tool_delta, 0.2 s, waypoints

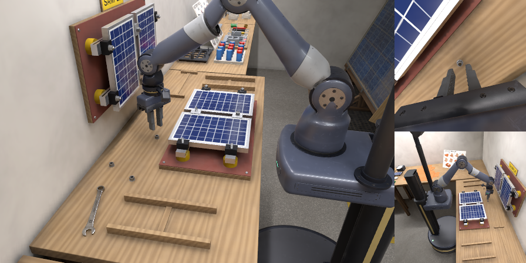R -141 547 949, 0 100 -1, -64 0 -77, 25. Base. Camera 604, 0 52 86, 100 -1 0

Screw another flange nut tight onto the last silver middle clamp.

R500500525500499500501 B501500500
